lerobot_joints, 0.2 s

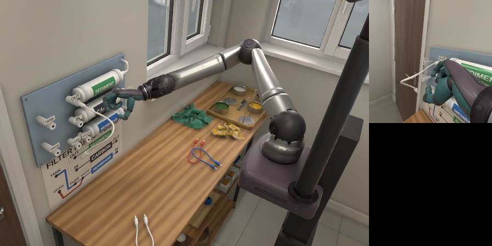R joints 40 68 69 94 52 17 -92, 620 236 470, 5 74 -67, 73 43 53, 17, tips 17 24 107, 17 70 107, 7 43 75, -10 40 66, -21 39 59. Torso joints 899. Camera -39 939 1108, 38 -73 -57, -85 -51 9
{"j1.pos": 40.1, "j2.pos": 67.7, "j3.pos": 68.7, "j4.pos": 94.4, "j5.pos": 52.3, "j6.pos": 17.1, "j7.pos": -92.4, "grip.pos": 18, "thumb_x.pos": 17.3, "thumb_y.pos": 24.0, "thumb_z.pos": 106.7, "index_x.pos": 17.1, "index_y.pos": 69.6, "index_z.pos": 107.4, "middle_x.pos": 6.6, "middle_y.pos": 43.3, "middle_z.pos": 74.6, "ring_x.pos": -9.8, "ring_y.pos": 40.4, "ring_z.pos": 66.0, "little_x.pos": -21.3, "little_y.pos": 39.3, "little_z.pos": 59.5, "t1.pos": 899.5}

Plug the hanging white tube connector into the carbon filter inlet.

{"j1.pos": 40.1, "j2.pos": 68.0, "j3.pos": 68.8, "j4.pos": 94.4, "j5.pos": 52.1, "j6.pos": 16.9, "j7.pos": -92.5, "grip.pos": 19, "thumb_x.pos": 17.3, "thumb_y.pos": 23.9, "thumb_z.pos": 106.7, "index_x.pos": 16.8, "index_y.pos": 69.1, "index_z.pos": 107.2, "middle_x.pos": 6.6, "middle_y.pos": 43.3, "middle_z.pos": 74.7, "ring_x.pos": -9.8, "ring_y.pos": 40.4, "ring_z.pos": 66.2, "little_x.pos": -21.2, "little_y.pos": 38.7, "little_z.pos": 60.0, "t1.pos": 898.3}
